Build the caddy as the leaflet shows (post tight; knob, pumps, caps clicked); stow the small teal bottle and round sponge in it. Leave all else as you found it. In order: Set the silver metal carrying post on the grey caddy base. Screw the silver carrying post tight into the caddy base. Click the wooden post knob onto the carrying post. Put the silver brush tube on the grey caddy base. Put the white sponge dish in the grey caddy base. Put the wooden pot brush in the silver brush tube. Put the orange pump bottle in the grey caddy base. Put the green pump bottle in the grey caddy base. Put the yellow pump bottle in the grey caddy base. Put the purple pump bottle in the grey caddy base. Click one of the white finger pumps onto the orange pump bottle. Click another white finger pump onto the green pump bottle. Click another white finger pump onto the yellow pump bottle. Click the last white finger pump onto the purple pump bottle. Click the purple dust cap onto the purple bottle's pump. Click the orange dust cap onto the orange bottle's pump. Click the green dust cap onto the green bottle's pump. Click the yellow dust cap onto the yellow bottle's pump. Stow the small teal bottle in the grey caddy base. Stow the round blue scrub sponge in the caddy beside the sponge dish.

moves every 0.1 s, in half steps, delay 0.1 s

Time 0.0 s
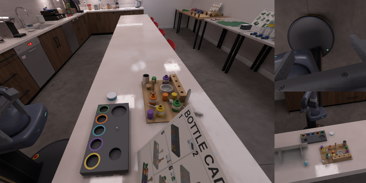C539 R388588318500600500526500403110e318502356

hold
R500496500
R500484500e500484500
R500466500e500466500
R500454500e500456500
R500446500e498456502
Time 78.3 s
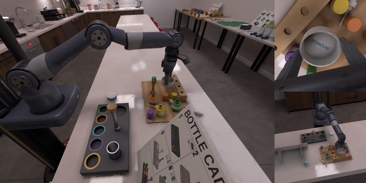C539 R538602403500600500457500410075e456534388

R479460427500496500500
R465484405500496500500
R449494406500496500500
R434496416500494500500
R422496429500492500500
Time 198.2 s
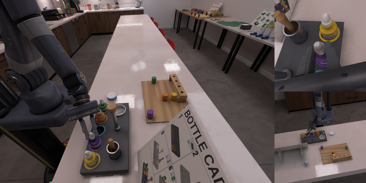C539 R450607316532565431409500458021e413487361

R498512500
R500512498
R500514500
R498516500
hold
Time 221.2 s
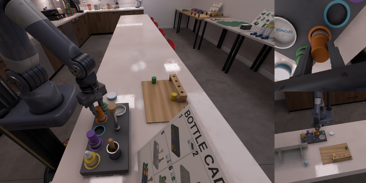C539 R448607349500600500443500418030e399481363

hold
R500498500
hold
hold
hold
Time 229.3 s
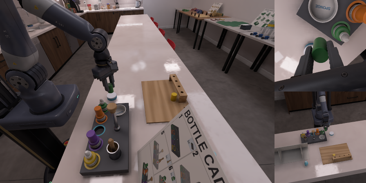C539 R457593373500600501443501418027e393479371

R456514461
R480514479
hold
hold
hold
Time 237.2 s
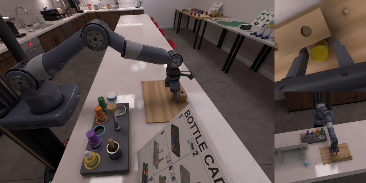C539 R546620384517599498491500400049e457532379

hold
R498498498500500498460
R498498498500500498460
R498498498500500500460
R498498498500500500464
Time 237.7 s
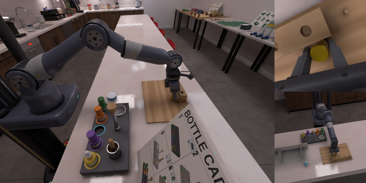C539 R546620384517598498491500400032e457532379

hold
hold
R500484500
R500460500
R498438498
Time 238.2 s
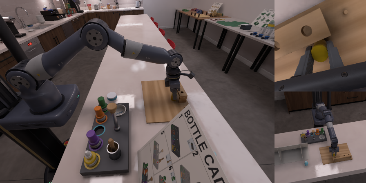C539 R546618384517598498491500400027e457532379

R498426498
R500416498
R500408500
R498400498
R495392497
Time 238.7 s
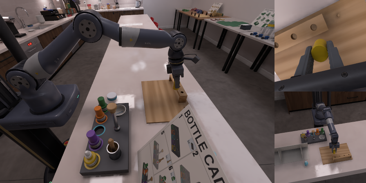C539 R546597384518598498491500400027e453524378

R486394488500502502500
R471402473500504502500
R451424456500508500500
R433450441500510500500
R418474429500512500500
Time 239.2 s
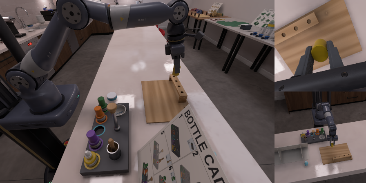C539 R538572377517598497487500401027e446512375

R416490428500514502500
R416496426500514502500
R416498426500512500500
R416498426500512500500
R416498428500514502500
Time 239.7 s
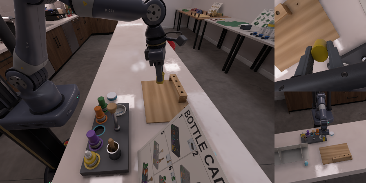C539 R516570357517598496475500403027e426494367

R416498426500514502500
R416498426498514500500
R414498426498514500500
R416498428500512502500
R416498428500512502500
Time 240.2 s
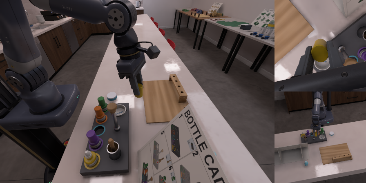C539 R493570337516599494463500407027e409485362

R418498427498514500500
R416498426498514500500
R416498426500512500500
R416500426500512500500
R418502429498514500500
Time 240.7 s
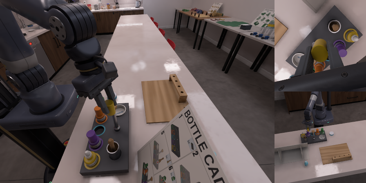C539 R470570317516599492452501412027e395480360

R423514431498514502500
R430534437498512502500
R444560451500508500500
R464580470500506500500
R481586485
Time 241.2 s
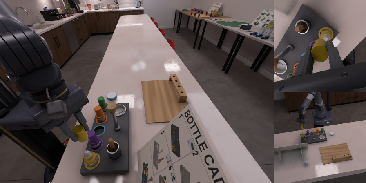C539 R452580301515598491443501418027e390480357

R493578495
R498552500
R500524502
hold
hold
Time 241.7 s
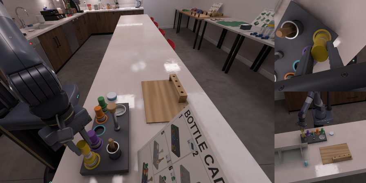C539 R451595300514599490442500418027e396483350

hold
hold
hold
R500500502
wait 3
R496502501
R494506501
R494514501
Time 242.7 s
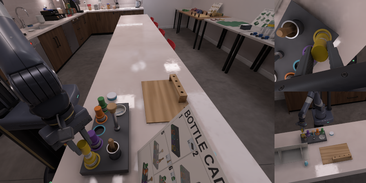C539 R451595300514599490442500418027e396483350

R498520500
R500526500
R500526500
R498526500
R498526502
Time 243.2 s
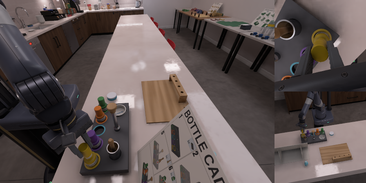C539 R450600300514599490442500418028e399484347

R500522500
R500520500
R500516500
R498514500
R498512500
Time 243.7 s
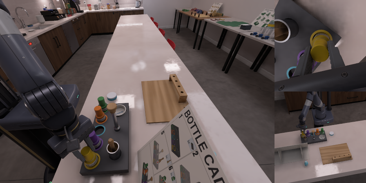C539 R450607301514599490442500418030e402486344

R498514500
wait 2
R498508502
R498502502
R498494500
R498488500
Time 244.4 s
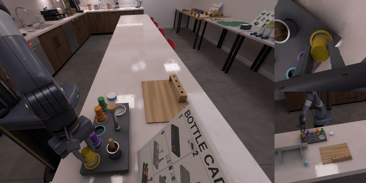C539 R450607301514598490442500418030e402486344

hold
hold
R500498500
hold
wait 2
R498504500
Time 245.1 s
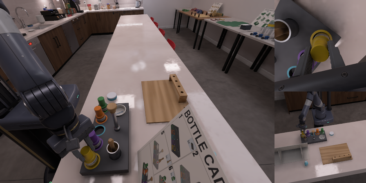C539 R450605301514599490442500418030e401485345

R498508500
R500508500
R500502500500500500511
hold
hold
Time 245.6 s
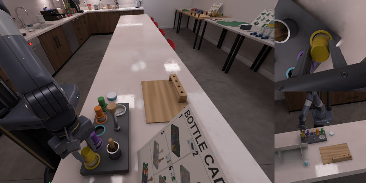C539 R450607300514599490442500418039e402486344

hold
R498496500
R496474503
R501450506
R524440518498502498503
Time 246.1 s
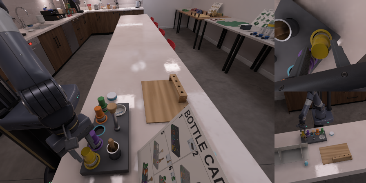C539 R450603301514599490442500418041e401485346

R548446532496504499500
R571454542493506497500
R588460547491508494500
R596472548488510492500
R599484543488510492500
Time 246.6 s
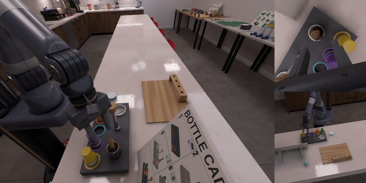C539 R467590311517597483438497422044e399482355

R602498539486512490500
R604510536483514487500
R603520532481516485500
R602526526481516483500
R604528522481516483500
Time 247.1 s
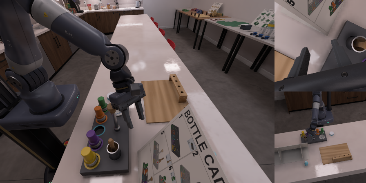C539 R495592320523591466428492432044e414488359

R605528518482516481500
R604528514482516481500
R603528510482514481500
R602528504482514481500
R599526495483512483500
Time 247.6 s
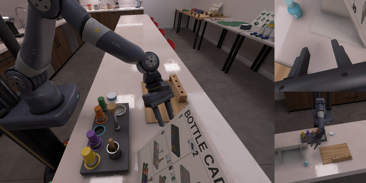C539 R524599325530579447417494444044e436502363

R594524479485510484500
R585520464487508486500
R570516451492506489500
R562512440495504493500
R553510436495502495500
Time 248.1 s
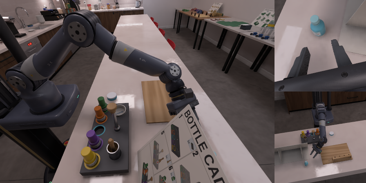C539 R548605317534569436412499452044e453523364

R543508435495502497500
R535506437
R528506440500500498500
R516502465
hold
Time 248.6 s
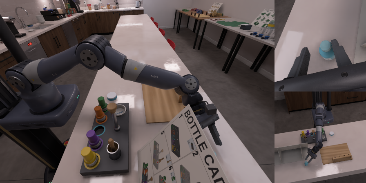C539 R558607302534567434411500454044e459540356

hold
hold
R498500498
hold
hold
R498498498
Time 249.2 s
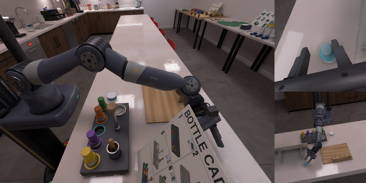C539 R559607301535567434412500453044e460542355

hold
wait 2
R491504494
R484512489
R488516488
R496518491
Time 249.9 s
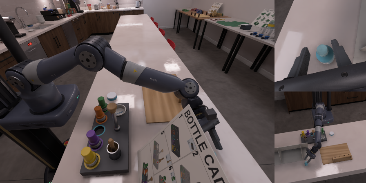C539 R557609300535567434412500453044e459541354

R501516494
R499506496
hold
R498498500500500500460
R500498500500500500460
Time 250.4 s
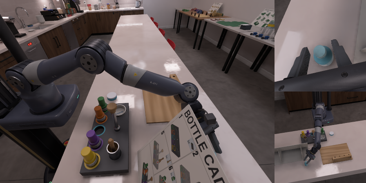C539 R557612298535567434412500453044e460543354

R498500500500500500460
R498500500500500500466
R498498500
hold
R496494503
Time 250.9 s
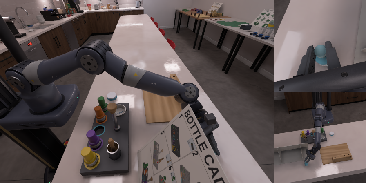C539 R557612298535567434412500453021e460543354

R495478517500498500500
R493460540502494502500
R484458570503488504500
R472464592505480505500
R456458595505474505500
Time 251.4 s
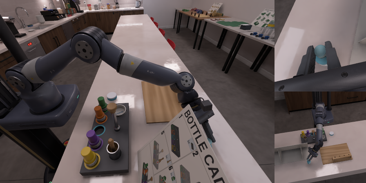C539 R555605310538569438415499447021e457534357

R441450580507470505500
R428444562507468507500
R417440547507468507500
R413438534505468505500
R411436524505468503500
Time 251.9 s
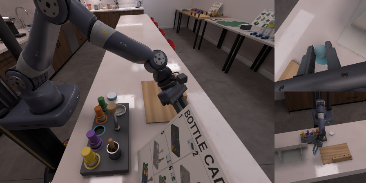C539 R537591328550573454434498425021e440506363

R409436516505470503500
R408436510502472502500
R406436509502472502500
R405436503502474502500
R406436497502476500500
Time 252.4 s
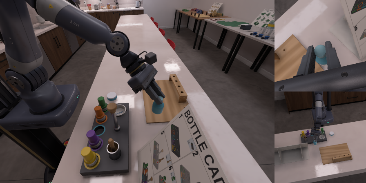C539 R513575332559575471457500410021e412486363

R405438493502478500500
R403442491502480500500
R403448491500480500500
R399458492500482498500
R395468490502484498500
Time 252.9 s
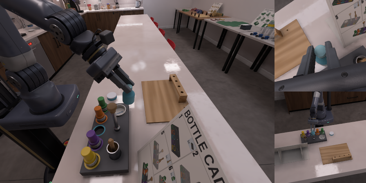C539 R487560331564575485476501403021e382478367

R391486493502484498500
R393504495500486498500
R404530497500486500500
R421552500500484500500
R445568500500482498500
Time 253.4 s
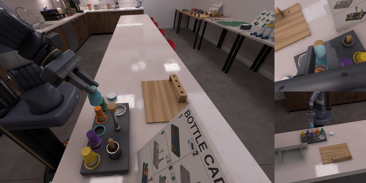C539 R459562331568574495490502400021e362478379

R462574501499480496500
R474576503499480496500
R482576503499482496500
R491572504499482496500
R495572505499482496500
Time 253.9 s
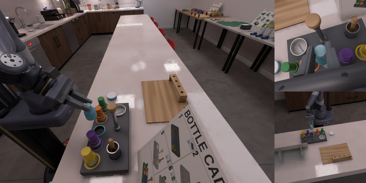C539 R451582331571571507508501400021e372477372

R497568505499482496500
R497566505501484496500
R497564505501484496500
R499556504499486496500
R498532502
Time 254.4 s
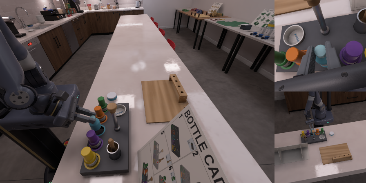C539 R450600332572567518523501403021e389481349

hold
R498500500500498500500
hold
R500498500500500500500
hold
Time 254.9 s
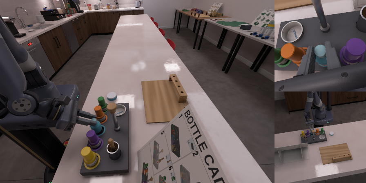C539 R450602332572567519526500403021e393484343

hold
R500500500
hold
R506502501498500498500
R509504503496500499500
R507508503
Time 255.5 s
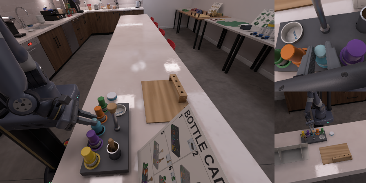C539 R451603333572567518526499403021e393484344

R502510500
R500512500
R500516500
R500520502
R500518500
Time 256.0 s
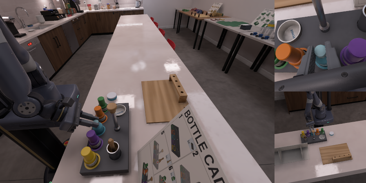C539 R452606333572567518525498403021e396485340

R498514500
R498508500
R500504500
R500502500500500500512
R500502500
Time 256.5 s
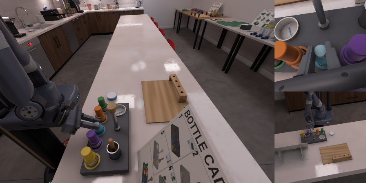C539 R452609333572567518525498403021e399488337

hold
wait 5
R500498502
hold
R500500502
hold
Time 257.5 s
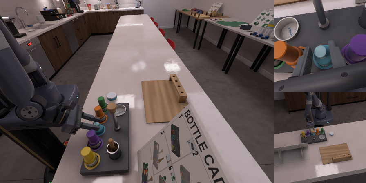C539 R452609333572567518525498403033e399488336

hold
R489476498
R481450495
R484426501498498500500
R494412509494496503540
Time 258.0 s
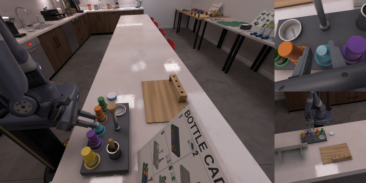C539 R449603333572567518526498403033e394484342

R501416530488492510540
R505432550480486516540
R507456562479482518533
R505478564479480520500
R505494564480478522500
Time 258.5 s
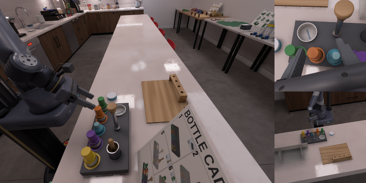C539 R450585345561578515538488408066e373477372

R506500566480476522500
R505502564482476522500
R505502564482476522500
R505502564483476521500
R506502566484476523500
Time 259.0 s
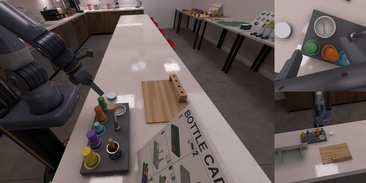C539 R451585362541591510560481422077e365478373

R503502564486476523500
R503502564488474523500
R503506564490474524500
R503512564490474524500
R501526565490474526500
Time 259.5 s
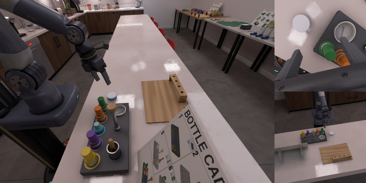C539 R452586380518598504580488441077e374477371

R503542562492474524500
R503564550495480519500
R502584532498486513500
R499594514501492506500
R496594503
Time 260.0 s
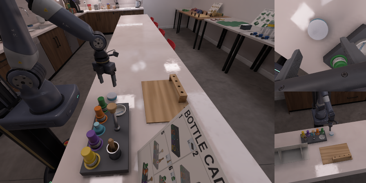C539 R453603394500600499590499457077e397480377

R498580498
R498566498500500500500
R498538498
hold
hold
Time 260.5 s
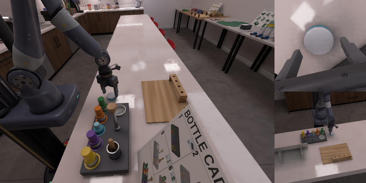C539 R453620394500600499591500458077e414487383

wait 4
R500498498
hold
R500500498
hold
hold
R503506508
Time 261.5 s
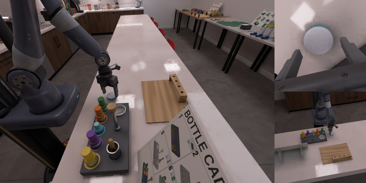C539 R453620394500600500591500458077e414487383

R507514515
R504520511
R501524504
R500518500
hold
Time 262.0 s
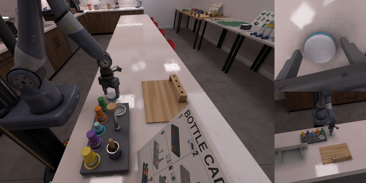C539 R454624396500600499591500458077e418490385

hold
R498500498500500500497
R498500498500500500496
hold
R500498498502500500497
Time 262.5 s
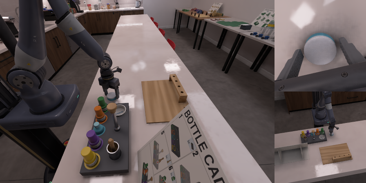C539 R454625396500600499591500458073e419491385

hold
R500500498500500500497
hold
R498500500500500500497
hold
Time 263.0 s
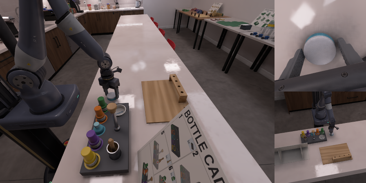C539 R454625396500600500591500458064e419491385

R498498498500500500497
R500498498
R500500498500500500497
hold
R500498498500500500497
